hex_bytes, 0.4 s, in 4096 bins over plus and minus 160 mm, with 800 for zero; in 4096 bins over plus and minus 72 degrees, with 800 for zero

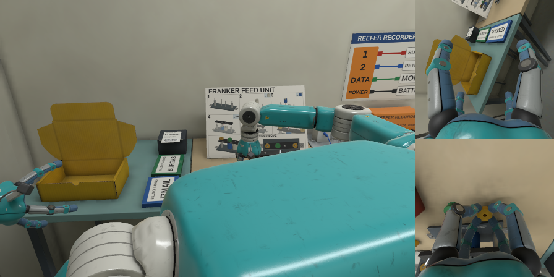R 128 493 842, 0 100 0, -64 0 77, 20, tips 0 -17 123, 17 0 122, 0 17 123, -17 0 122. L -366 349 517, 38 37 85, 87 19 -46, 126, tips 0 73 123, 73 0 123, 0 -73 123, -73 0 123. Base. Camera 532, -1 40 92, 100 3 0

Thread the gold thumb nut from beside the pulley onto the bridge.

76992A5287FD802810F57800800800800800800800800800800800800800800800800800800000800800800800800800800800800800800800800800800
